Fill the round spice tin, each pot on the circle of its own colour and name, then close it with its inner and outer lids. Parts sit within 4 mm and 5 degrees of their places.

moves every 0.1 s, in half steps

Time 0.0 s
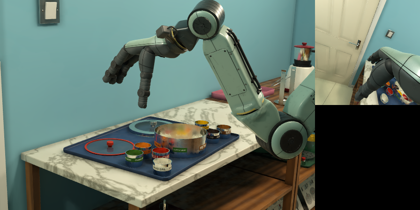C514 R479558529463593501436474573115t519487648i527625649m505626650r484626645e573582523

hold
B503500496
B512500485
B524499471
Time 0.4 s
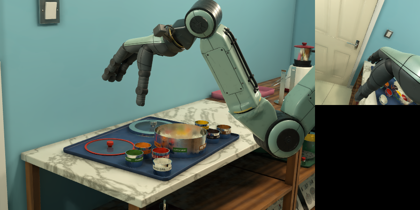C514 R477557535462593502439473574115t519487648i527625649m505626650r484626645e571582525

R494504508 B535499459
B542498451
B545498446
B545498446
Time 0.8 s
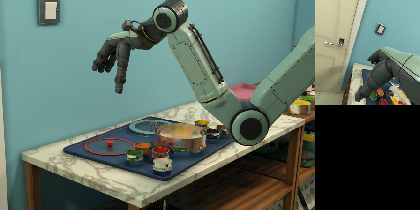C514 R463558574464593508451474583115t519487648i527625649m505626650r484626645e557582547

R503498500 B541498451
B534498458
B525499470
B514499485
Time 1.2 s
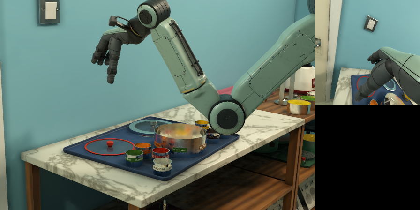C514 R457558603465593511460474588115t519487648i527625649m505626650r484626645e546582567

R503496490
hold
R503496495
hold
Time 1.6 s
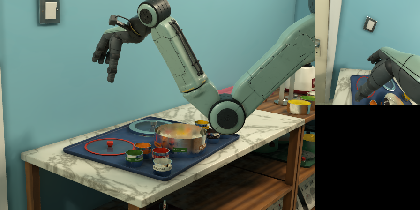C514 R458558602464593512461474588115t519487648i527625649m505626650r484626645e546582568

hold
hold
hold
hold
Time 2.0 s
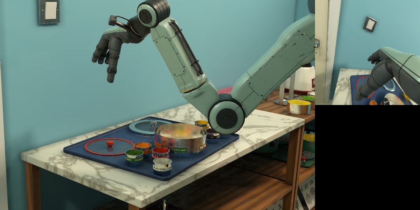C514 R458558602464593512461474588115t519487648i527625649m505626650r484626645e546582568

hold
hold
R500496500 B500500500
R500486500e500486500
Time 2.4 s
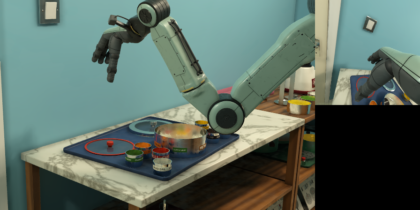C514 R457557602465593512461474588115t519487648i527625649m505626650r484626645e545582568

R500472500e502470501
R500458500e500460500
R502450501e496454500
R500448500e493452500
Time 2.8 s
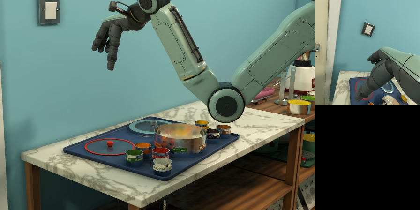C514 R457549602464593512461474588115t519487648i527625649m505626650r484626645e545574568

R500454500e497456501
R500460500e502460501
R502460501e502460501
R502460501e500460500
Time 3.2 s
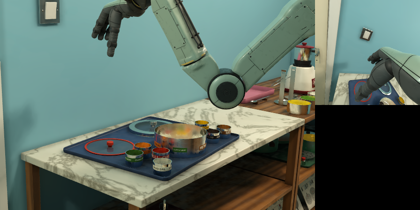C514 R458538602464593512461474588115t519487648i527625649m505626650r484626645e545564569

R500462500e501462498
R500462500e501462498
R500462500e500462500
R500468500e504464500
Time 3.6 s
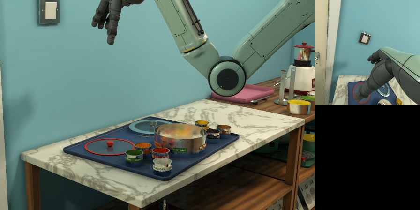C514 R457529602464593512461474588115t519487648i527625649m505626650r484626645e544556569

R500480500e510474499
hold
hold
hold
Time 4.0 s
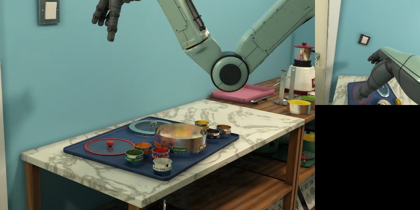C514 R457528602464593512461474588115t519487648i527625649m505626650r484626645e546552568

hold
hold
hold
Ri498500500m500485500r500494501
Ri495500500m500453488r500468498
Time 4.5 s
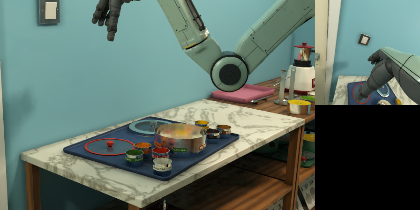C514 R457528602464593512461474588114t519487648i526625649m505616650r484622646e546552568

Ri494500499m502434460r501430472
Ri494500499m503447443r503432442
Rm503475455r506462442
Rr503490467
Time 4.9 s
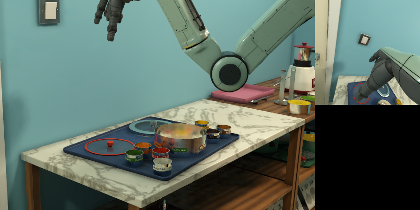C514 R457528602464593512461474588083t520487647i519625648m508553593r487549588e546552568

Rm500499494r500498490
Rr500500494
hold
R503498502t500502501i500492502
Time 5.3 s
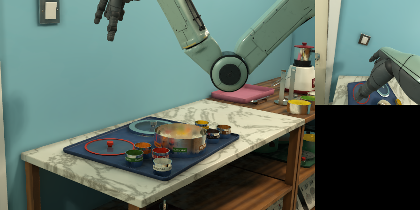C514 R457528602464593512461474588082t520487647i519625648m508553590r487548580e546552568

R514498515t500505501i500489502
R530500533497502501500t500508501i500487501
R545502554494504503500t500510501i500488500
R558502568494506503500t500510501i500489500
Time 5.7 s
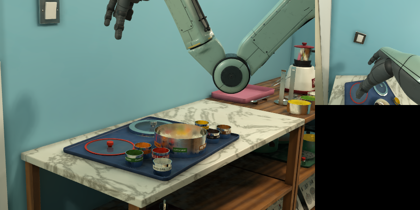C514 R465528611463592510463476590065t520496649i519608650m508553590r487549580e548554573

R566502577494506503500t500507500i500495500
R569506581494506503500t500505499i500495500
R569508581492506502500t499503498i500496500
R569510581492506502500t499506499i500496500
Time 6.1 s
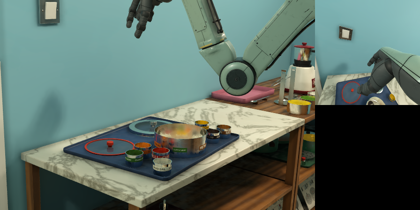C514 R480529628461592506467480592054t519504649i519601650m508553590r487549580e556558583

R569512581494506503500t500508500
R570516579494506503500t500503500i500495500m500500499
R568516578494506503500t501515500i502483499m500500497r500500497
R568520578494508503500t500502500i500501500m500500499r499500500
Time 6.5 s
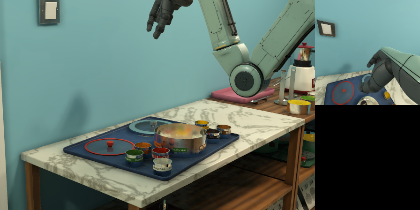C514 R495533646459591503472484595037t520515649i520590650m508553588r487549578e566561593

R567524580494508503500t500501500m500500501r500500501
R566528577494506503500
R565532576494506503500
R565536576494506503500
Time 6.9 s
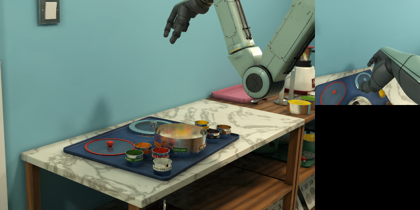C514 R508538661457590500476488596044t520513649i519600650m508553590r487549580e577564600

R564542573494506503500
R563546571494506503500
R560552569495506501500
R556556567496506502500
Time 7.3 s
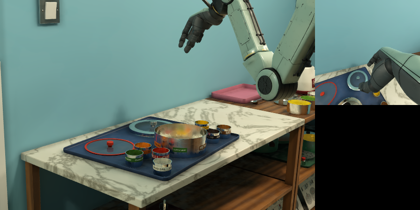C514 R523550679454589497480493598044t519513649i519600650m508553590r487549580e588566602

R554564563496506502500
R551570559495506504500
R547574555496504502500
R545582551496504502500
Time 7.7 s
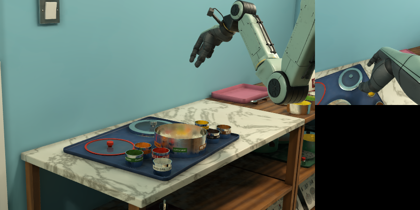C514 R534566692452588495483497599044t519513649i519600650m508553590r487549580e596569601

R537586544497504501500
R534592538497504501500
R528596532499504502500
R522600526499504502500
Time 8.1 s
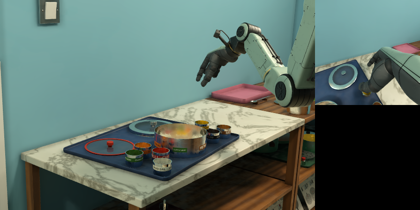C514 R541586700451587493486500599044t519513649i519600650m508553590r487549580e601570598

R517602519
R513602514
R508594509
R504584505500502500500
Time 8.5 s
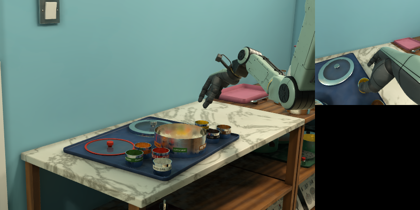C514 R544608703450586493487500599045t519513649i519600650m508553590r487549580e603571595

R501562503
R500540500
R498520499
R498510499
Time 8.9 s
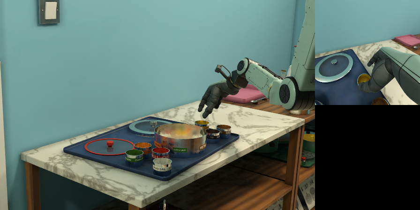C514 R544616703450586493487500599045t519513649i519600650m508553590r487549580e604572594

hold
hold
hold
R499510495t500502500i500498500
R498522492t501508500i501492500m500500498r500500498
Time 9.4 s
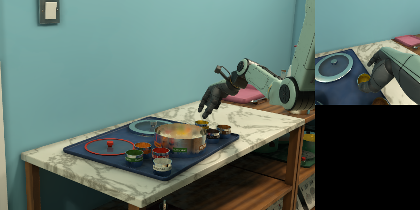C514 R544617703450587494487500599044t519513649i519600650m508553590r487549580e604572594

R500534493t500503500i500497500m500500499r500500499
R499540497t500499500i500501500m500500501r499500500
R501538498m500500501r500500501
R500528500t500501500i500498500
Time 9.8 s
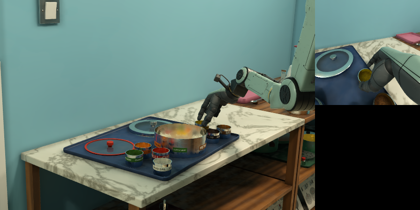C514 R544625702450586493487500599041t520515649i520597650m508553590r486549579e604572593

R500518500t500505500i500495500
R500510500
Rt500505500i500495500
Rt500504500i500496500
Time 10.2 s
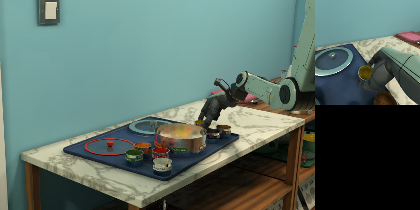C514 R544628702450586494487500599034t520519649i520592650m508553589r487549580e604572594

Rt500504499i500495499
Rt501516497i502484497m500500497r500500497
Rt502528494i504473494m500500496r500500496
Rt502532493i504470493
R498496499t503532492i504468492m500500496r500500497
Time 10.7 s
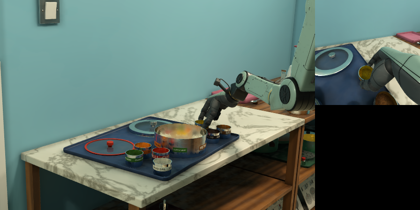C514 R544628702450587494487500599031t519521648i520590650m508553586r487549576e604572594

R498480499m500500496r500500497
R499460495t503531493i504470493m500500496r500500497
R492438482500498500500t503529494i504472494m500500496r500500497
R483424465500494500500t502525495i503474495m500500496r500501497
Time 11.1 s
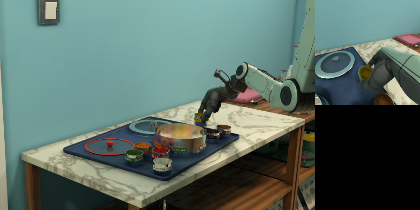C514 R543617699450587493486500599031t519521649i519590650m508553580r487549572e604573592

R474428444500492500500t502521496i503479496r500501497
R466444427500490500500t501517497i502482497m500500497r500501497
R459464414498488499500t501514498i502486498m500501497r500501497
R458480409498486499500t501512498i501487498
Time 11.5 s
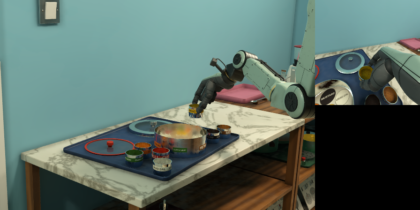C514 R535606682452587490479500598032t519521649i519591650m508553576r487550568e605575583

R457492406499486502500i502488498r499502499
R455498405499486502500t501513498i502487498
R457502406499486502500t502517497i503484497
R459502410499486502500t502522496i503479496
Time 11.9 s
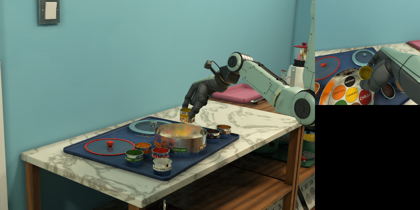C514 R526606662453587485470499595032t520521648i520590650m508554576r486552568e608576571

R465504425499490502500t502523496i503477495
R473506443497492501500t502525495i503476495
R483506465497494501500
R491504483t502524495
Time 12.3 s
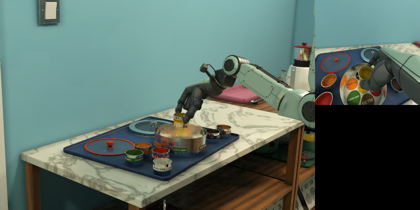C514 R520607651453587483465500594032t519521648i520590650m508554576r486552568e611576566

R497506494500498500500t502524496i502477495
hold
R500502500
Rt502521496i503479496
Rt502519497i503481497
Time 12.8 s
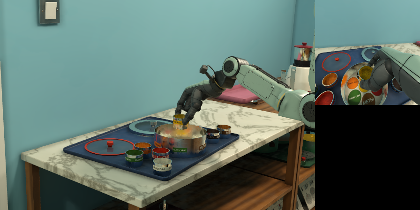C514 R520608650454587482464500593032t520521649i519590650m508554576r486552568e612576565

Rt502518497i503483497
Rt501517497
Rt501516497i502484497
R501502498t501517497i502483497
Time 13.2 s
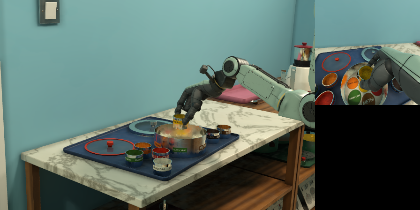C514 R520608650454587482464500593032t520521649i520590650m508554576r486552568e612576565

R500516496t501519497i502481497
R500530496501500498500t502522496i503479496
R500540496
R499544497t502521496
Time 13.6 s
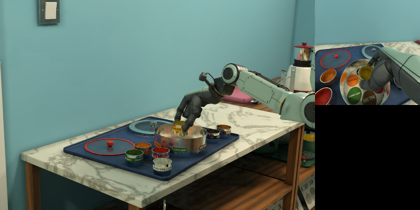C514 R520615649454587483464500593032t520521649i520590650m508554576r486552568e612576564

R500546500
R502544501
R502540501
R500534500t501516498i501484498
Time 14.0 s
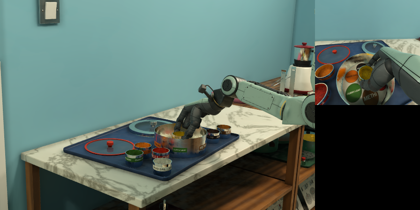C514 R520625649454587482464500593032t520521649i520590650m508554576r486552568e613576564

R500522500t500505499i500495499
R500512500t500499500i501500500
Ri501501500
hold
Rt500499500i500501500
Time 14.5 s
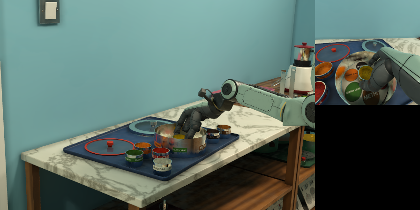C514 R520627649454587483464500593035t520519649i520593650m508554576r486552568e613576564

Rt500498500i500502500
R500498500
R500482500t500495500i500505500m500499503r500499503
R502462504501502498500t500495500i499506500m500499508r500499506
R515450513502504497500m500499510r500499506
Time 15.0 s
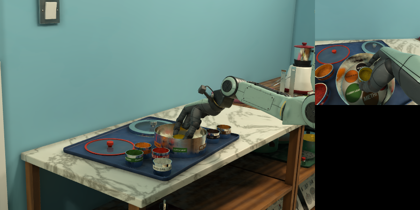C514 R520623650455587483465500594042t520514649i520598650m508553579r486551571e613576564

R530446529501506494500m500499508r500499506
R549458547501510489500m500500506r501498505
R562476561503514483500r501498505
R569490569504516481500
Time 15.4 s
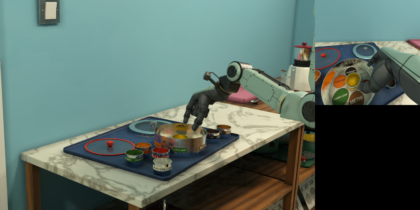C514 R531614659460591488472500596044t520512649i520600650m508552588r487549578e611576566

R570496570503516483500m500500501
R571498568503518483500
R571500568504518481500
R570502567504516481500
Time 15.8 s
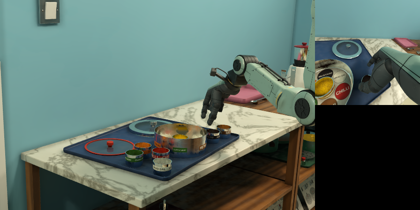C514 R547614675471595494485501599045t520512649i520600650m508552589r487548579e608576572

R566504565504514481500
R554504554504512484500
R540504539502510488500
R524506523502508492500
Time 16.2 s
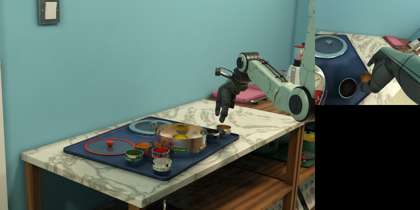C514 R559615687481598498494501600045t520512649i520600650m508552589r487548579e607575578

R512506511
R504504505
R501504503
hold
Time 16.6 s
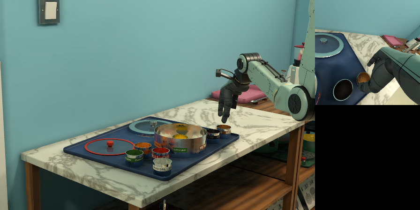C514 R561616688482598499496500600045t520512649i520600650m508552589r487548579e606575579

hold
hold
R501516498t500503500i500497500
R501534498498500499500t500505500i500496500
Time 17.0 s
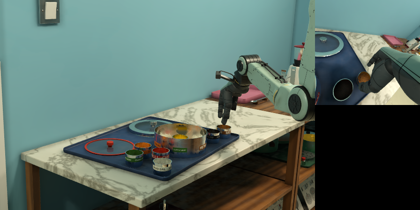C514 R561618688483598499496500600043t520513649i520598650m508552589r487548579e607575579

R501540498t500502500i500499500
R500538500t500502500i500498500
R500528500t500504500i500495500
R500516500
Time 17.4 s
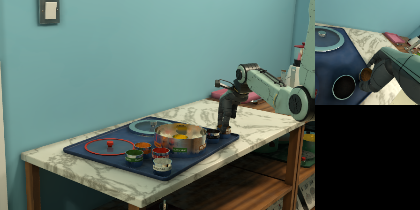C514 R561625688483598499496501600037t520517649i520594650m508552589r487548579e607575578

Rt500504500i500495500
Rt500504500i500495500
Rt500504500
R500500500i500495499
Rt501509499i501490498m500500497r500500497
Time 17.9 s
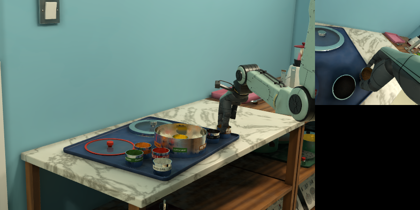C514 R561626688483598499496500600033t519520649i519591650m508552589r487548579e607575578

Rt501515498i502485497m500500496r500500496
R500496500
R500480500t501516498i502485498m500500496r500500497
R499460497m500500496r500500497
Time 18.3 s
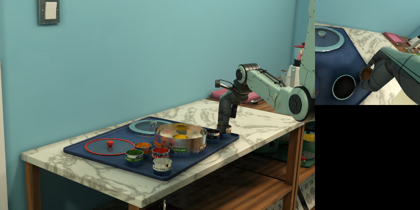C514 R561624688483598499496501600031t520520649i520589650m508552585r487549575e607575578

R491436488500504500500m500500496r500500497
R481422473500510500500m500500496r500501497
R467428449500518500500m500500496r500501497
R453446429498526499500
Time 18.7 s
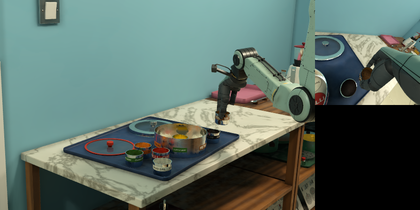C514 R557609682482598501504500600031t520521649i520589650m508552579r487549571e606576576

R445466418499530497500m500501497r500501497
R443482414498530499500
R441494413498530499500
R443498414498530499500m500501499r499502499
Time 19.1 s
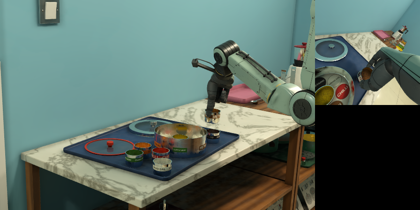C514 R545604664484599505526500596031t520521649i520589650m508553576r487550568e606576571

R443502414498530499500
R444504417498530499500
R452504431497524501500
R464504447497518501500
